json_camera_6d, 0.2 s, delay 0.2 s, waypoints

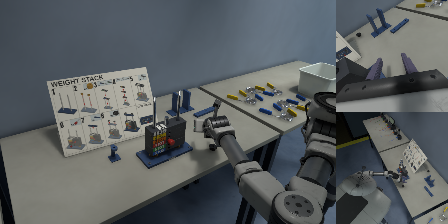R 148 58 1031, -7 4 100, 100 3 7, 52. Base. Camera 652, 4 -87 -49
{"arm": {"position": [0.148, 0.058, 1.031], "rotation": [0.026, -0.999, 0.046, 0.997, 0.029, 0.072], "gripper": 0.052}, "base": [0.000, 0.000, 0.000]}

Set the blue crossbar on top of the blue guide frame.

{"arm": {"position": [0.178, 0.014, 1.132], "rotation": [0.273, -0.898, 0.346, 0.951, 0.198, -0.237], "gripper": 0.052}, "base": [0.001, 0.000, 0.000]}
